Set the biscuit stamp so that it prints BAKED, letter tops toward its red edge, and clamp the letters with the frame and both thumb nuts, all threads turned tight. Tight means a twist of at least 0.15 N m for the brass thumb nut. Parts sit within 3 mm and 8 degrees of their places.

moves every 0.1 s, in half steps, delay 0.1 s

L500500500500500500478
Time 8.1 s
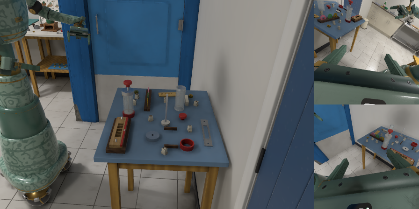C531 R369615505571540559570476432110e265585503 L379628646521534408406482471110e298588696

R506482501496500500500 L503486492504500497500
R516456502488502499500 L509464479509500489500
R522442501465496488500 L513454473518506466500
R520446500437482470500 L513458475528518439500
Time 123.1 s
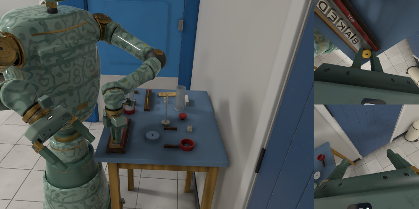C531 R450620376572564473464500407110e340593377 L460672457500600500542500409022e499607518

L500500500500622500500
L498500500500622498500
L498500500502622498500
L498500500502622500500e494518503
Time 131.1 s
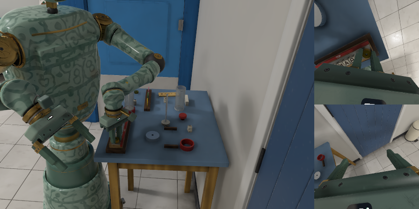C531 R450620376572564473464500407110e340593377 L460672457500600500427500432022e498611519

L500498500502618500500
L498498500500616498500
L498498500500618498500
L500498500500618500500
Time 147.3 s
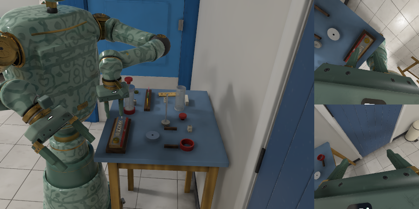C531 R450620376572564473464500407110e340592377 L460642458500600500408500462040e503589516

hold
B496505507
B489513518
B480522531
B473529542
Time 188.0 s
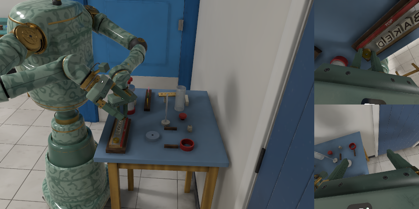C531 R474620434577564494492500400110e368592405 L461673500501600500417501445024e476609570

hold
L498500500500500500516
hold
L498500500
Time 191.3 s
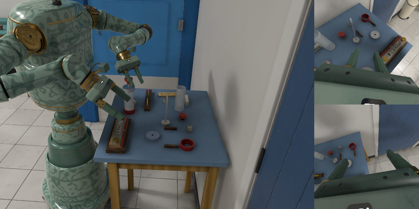C531 R474620434577564494492500400110e368592405 L479638519547571447419511443040e482602614

done
